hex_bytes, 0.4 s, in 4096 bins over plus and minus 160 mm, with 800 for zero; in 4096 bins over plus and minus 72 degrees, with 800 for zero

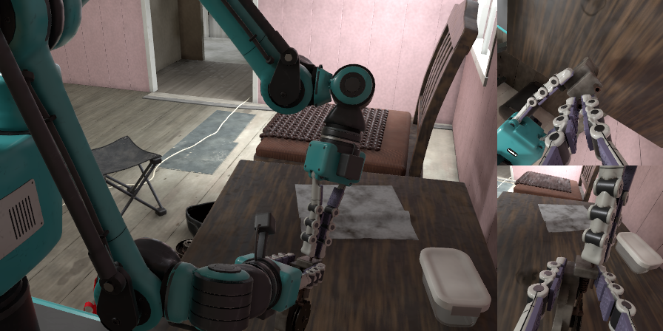R 85 485 606, 46 44 77, 86 -1 -51, 40. L 105 448 615, -23 89 -40, 83 39 39, 7. Camera 1117, 0 45 90, 100 0 0

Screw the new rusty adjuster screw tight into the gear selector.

800800800800800800BC68017FB7FF800805B3EFFF
